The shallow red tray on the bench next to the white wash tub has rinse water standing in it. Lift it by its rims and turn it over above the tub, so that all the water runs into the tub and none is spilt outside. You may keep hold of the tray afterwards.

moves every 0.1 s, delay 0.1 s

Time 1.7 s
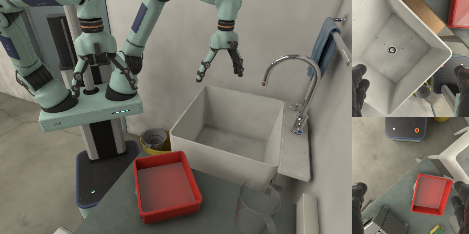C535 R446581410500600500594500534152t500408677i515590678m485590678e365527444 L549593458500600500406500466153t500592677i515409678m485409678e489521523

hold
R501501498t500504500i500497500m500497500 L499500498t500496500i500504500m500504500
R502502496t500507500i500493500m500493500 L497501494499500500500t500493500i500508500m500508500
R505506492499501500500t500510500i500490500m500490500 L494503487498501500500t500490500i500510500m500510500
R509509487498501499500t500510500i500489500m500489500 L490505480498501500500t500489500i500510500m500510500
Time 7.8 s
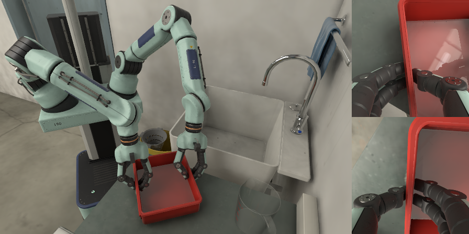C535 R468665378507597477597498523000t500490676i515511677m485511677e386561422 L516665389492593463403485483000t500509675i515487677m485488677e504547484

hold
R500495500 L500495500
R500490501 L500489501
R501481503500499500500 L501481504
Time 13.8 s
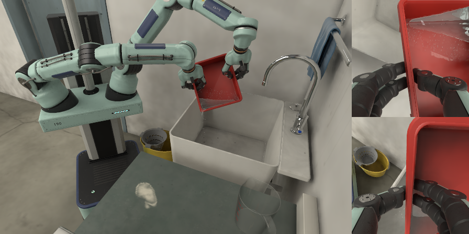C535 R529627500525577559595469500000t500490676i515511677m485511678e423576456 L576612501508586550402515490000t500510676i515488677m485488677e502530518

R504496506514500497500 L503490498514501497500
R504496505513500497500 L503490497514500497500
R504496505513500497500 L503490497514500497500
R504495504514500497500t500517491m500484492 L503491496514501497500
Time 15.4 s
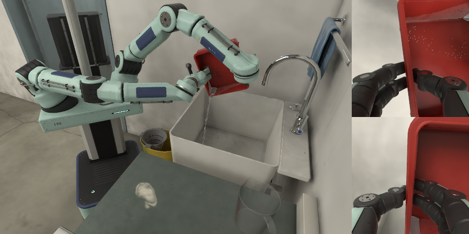C535 R539611509538507592587462467000t500490675i515511678m485511677e424604445 L582593494525523594407534516000t500510675i515488677m485488677e501545482

R508477506517503496500 L504478490516503496500
R509473505517504495500e503522504 L505476489517504495500
R510470507517504494500 L505473489517504495500
R509467505517504494500 L504471488517504495500e493508485
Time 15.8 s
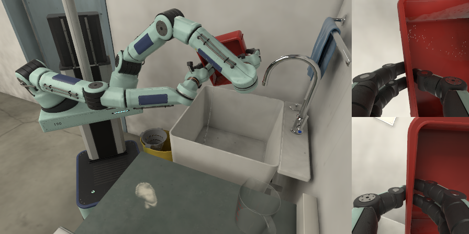C535 R543599511542482589582466454000t500490675i515511678m485511677e425612447 L584582490530498595411535529000t500510676i515488677m485488677e497549473

R507465504516504495500 L502470487517504494500
R505463504516504495500 L500469488517504494500
R503461503516504494500 L498467487517504494500
R502459502516503493500 L497466489516503494500
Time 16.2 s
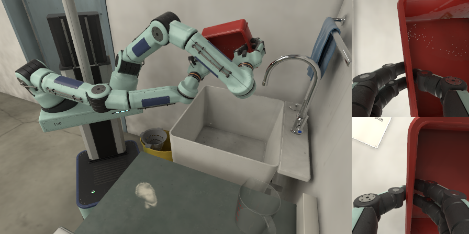C535 R546582511545459579576472442000t500490675i515511678m485511677e426616450 L584568484535473590416534542000t500510675i515488677m485489677e493551468

R501458502516502493500 L497466490516502494500e486505485
R500458502516502494500 L496465490516502494500
R497457501515502494500 L494465489515502494500e484504486
R495459500514501494500 L493467491513501494500e485504487
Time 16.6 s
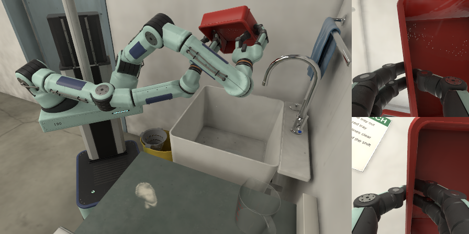C535 R546564511542438566572479434000t500490675i515511678m485511677e429618457 L582552480534451580421531552000t500510675i515488677m485489677e486552462

R495466500511501495500 L493473492511500495500e489502491
R496475500508501496500 L495481494508500497500
R496483501506500497500 L496487496506500498500
R497491502 L497493498
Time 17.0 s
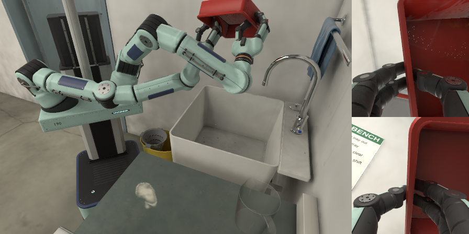C535 R545553510539428557570483431000t500490675i515511678m485511677e430617460 L580543477532440573422528556000t500510675i515488677m485489677e483552460

L499497499
hold
hold
hold
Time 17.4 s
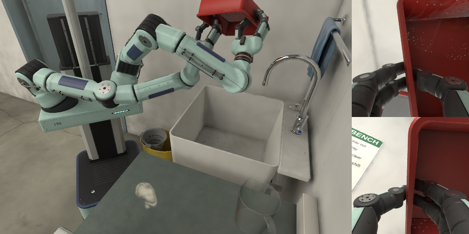C535 R544552510539427557570483431000t500490675i515511678m485511677e430617461 L580542477531439573423528557000t500510675i515488677m485489677e482551460

hold
hold
hold
hold
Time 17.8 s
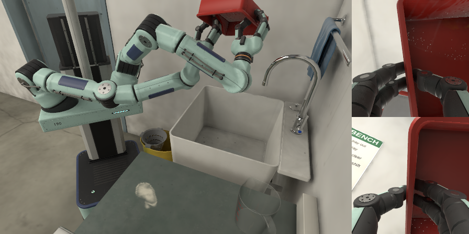C535 R544552510539427557570483431000t500490675i515511678m485511677e430617461 L580542477531439573423528557000t500510675i515488677m485489677e482551460

hold
hold
hold
hold
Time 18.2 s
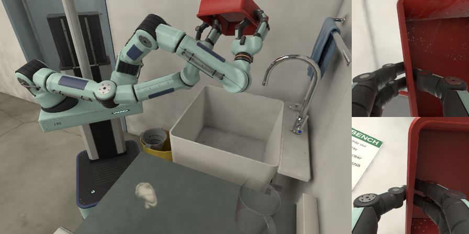C535 R544552510539427557570483431000t500490675i515511678m485511677e430617461 L580542477531439573423528557000t500510675i515488677m485489677e482552460

hold
hold
hold
hold
